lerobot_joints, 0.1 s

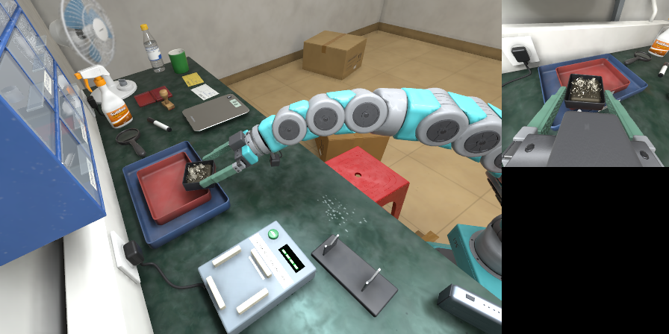R joints -5 13 1 11 19 12 -24, 899 107 83, 85 25 -47, 29 -96 0, 75. Torso joints 198. Camera 650 488 511, 23 -67 -71, -97 -23 -10
{"j1.pos": -4.7, "j2.pos": 13.3, "j3.pos": 1.3, "j4.pos": 11.2, "j5.pos": 19.3, "j6.pos": 11.9, "j7.pos": -24.1, "grip.pos": 93, "t1.pos": 197.8}

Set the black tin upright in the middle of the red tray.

{"j1.pos": -1.0, "j2.pos": 16.2, "j3.pos": -2.1, "j4.pos": 7.2, "j5.pos": 13.8, "j6.pos": 13.3, "j7.pos": -12.1, "grip.pos": 81, "t1.pos": 197.9}
